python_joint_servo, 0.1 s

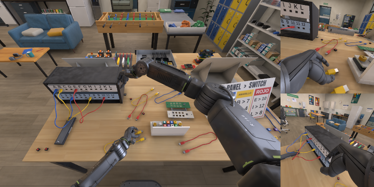R joints 73 12 -77 70 83 -47 29, 583 115 308, -28 44 -85, 84 54 0, 12, tips 13 22 105, 13 57 105, 6 36 62, -8 34 56, -18 33 50. L joints -5 16 -39 90 -26 -23 104, 430 17 25, 28 -69 -67, -93 -37 0, 17, tips 12 -18 104, 13 -60 106, 6 -37 62, -8 -34 55, -18 -32 50. Torso joints 923. Base. Head 0 48. Camera 133 0 741, 67 0 -75, 0 -100 0
right.servo_j([1.271, 0.210, -1.339, 1.214, 1.446, -0.824, 0.503])
right.gripper.move(0.012)
right.move_thumb(0.013, 0.022, 0.105)
right.move_index(0.013, 0.057, 0.105)
right.move_middle(0.006, 0.036, 0.062)
right.move_ring(-0.008, 0.034, 0.056)
right.move_little(-0.018, 0.033, 0.050)
left.servo_j([-0.086, 0.282, -0.680, 1.569, -0.454, -0.399, 1.808])
left.gripper.move(0.017)
left.move_thumb(0.012, -0.018, 0.104)
left.move_index(0.013, -0.060, 0.106)
left.move_middle(0.006, -0.037, 0.062)
left.move_ring(-0.008, -0.034, 0.055)
left.move_little(-0.018, -0.032, 0.050)
torso.move(0.923)
base.move(0.000, 0.000, 0.000)
head.move(-0.001, 0.839)

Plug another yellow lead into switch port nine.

right.move_thumb(0.013, 0.022, 0.104)
right.move_index(0.013, 0.056, 0.105)
right.move_middle(0.006, 0.036, 0.061)
right.move_ring(-0.008, 0.034, 0.055)
right.move_little(-0.018, 0.033, 0.049)
left.servo_j([-0.084, 0.254, -0.666, 1.519, -0.479, -0.367, 1.811])
left.move_thumb(0.013, -0.018, 0.104)
left.move_index(0.013, -0.059, 0.105)
left.move_ring(-0.008, -0.034, 0.054)
left.move_little(-0.018, -0.033, 0.049)
